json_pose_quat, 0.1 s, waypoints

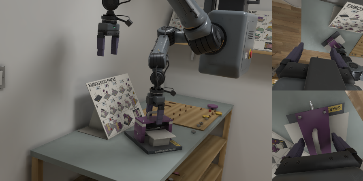R 289 81 974, 0 0 -100, -81 59 0, 92. L 432 315 1300, 0 0 -100, 0 -100 0, 94. Base. Camera -301 1456 1459, 44 -87 -23, -88 -47 8
{"right": {"position": [0.289, 0.081, 0.974], "rotation": [0.000, -0.455, 0.890, 0.000], "gripper": 0.092}, "left": {"position": [0.432, 0.315, 1.300], "rotation": [0.000, -1.000, 0.000, 0.000], "gripper": 0.094}, "base": [0.000, 0.000, 0.000]}

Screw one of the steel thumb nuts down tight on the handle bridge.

{"right": {"position": [0.289, 0.081, 0.980], "rotation": [0.001, -0.458, 0.889, 0.000]}, "left": {"position": [0.432, 0.315, 1.299]}}
